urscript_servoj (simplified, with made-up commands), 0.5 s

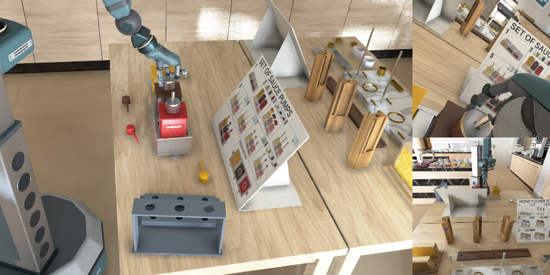R joints 72 37 119 -13 8, 243 -496 976, 8 2 -100, 21 -98 0, 13, tips -4 27 125, 34 67 126, 6 45 70. Torso joints 759. Base. Camera -874 -885 1723, 75 16 -64, 27 -96 7
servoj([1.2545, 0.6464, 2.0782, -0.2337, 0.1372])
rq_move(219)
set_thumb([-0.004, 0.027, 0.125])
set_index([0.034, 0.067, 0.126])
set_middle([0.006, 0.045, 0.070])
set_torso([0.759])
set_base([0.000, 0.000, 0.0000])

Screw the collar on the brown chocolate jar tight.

rq_move(237)
set_thumb([0.012, 0.030, 0.124])
set_index([0.020, 0.063, 0.124])
set_base([0.000, 0.000, 0.0004])
